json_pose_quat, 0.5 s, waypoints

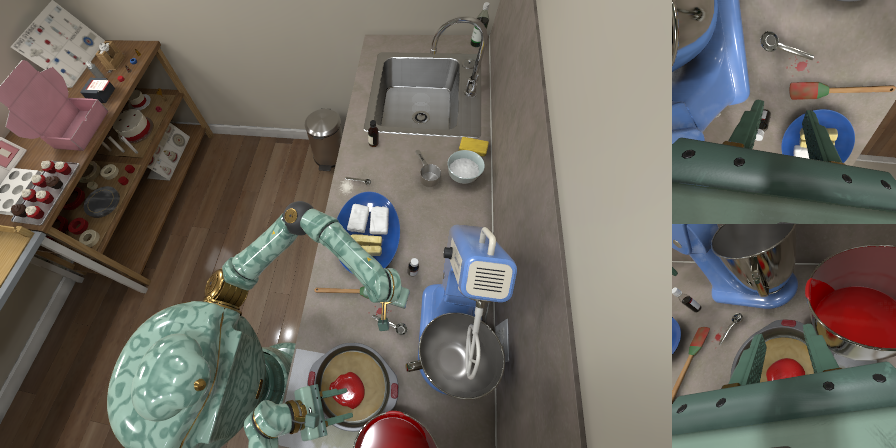R 461 13 1136, 75 34 -57, 41 -91 0, 46. L 540 303 1130, 7 14 -99, -98 17 -4, 48. Base. Camera 557 25 2130, -19 43 -88, 98 19 -12
{"right": {"position": [0.461, 0.013, 1.136], "rotation": [0.098, -0.866, -0.185, -0.455], "gripper": 0.046}, "left": {"position": [0.540, 0.303, 1.130], "rotation": [0.071, -0.642, 0.763, 0.032], "gripper": 0.048}, "base": [0.000, 0.000, 0.000]}

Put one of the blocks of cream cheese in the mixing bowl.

{"right": {"position": [0.461, 0.013, 1.137], "rotation": [0.097, -0.866, -0.185, -0.455]}, "left": {"position": [0.477, 0.435, 1.085], "rotation": [0.069, -0.656, 0.749, 0.067], "gripper": 0.058}}
